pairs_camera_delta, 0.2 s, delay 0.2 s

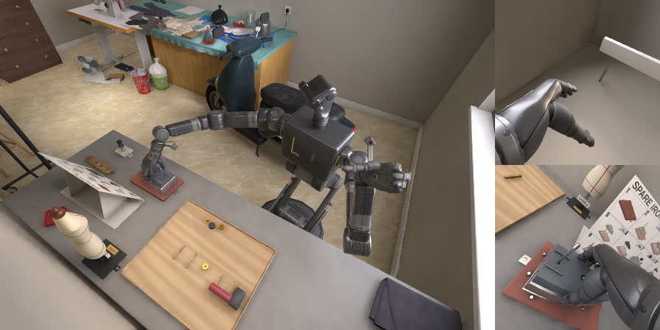R -479 47 1289, -3 68 73, -50 62 -60, 79, tips 15 0 125, 21 96 127, 4 93 126, -12 93 122, -28 92 108. L 289 11 576, -79 -3 -61, -61 -3 79, 96, tips 15 12 123, 21 -106 124, 4 -106 125, -13 -107 122, -28 -104 102. Base. Camera 1088, 3 -67 -74

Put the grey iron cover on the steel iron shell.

R: position x=-1 y=+5 z=+5 grip=-15 thumb thumb_x=+1 thumb_y=+37 thumb_z=-3 index index_x=-1 index_y=-16 index_z=+2 middle middle_x=+0 middle_y=-11 middle_z=-1 ring ring_x=+0 ring_y=+0 ring_z=+0 little little_x=+0 little_y=+1 little_z=-1 | base forward=+0 left=+0 turn_left=+0.0
